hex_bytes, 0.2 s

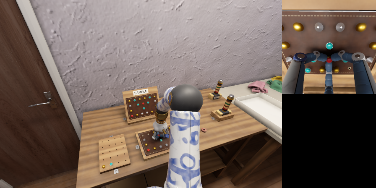R 118 709 524, 0 100 -1, -98 1 22, 11, tips 0 -13 132, 13 7 132, -11 6 132. Base. Camera 729, 0 57 82, 100 0 0

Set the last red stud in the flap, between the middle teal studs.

8008007F3800800800E738007D680581E8108037E380E803800800800
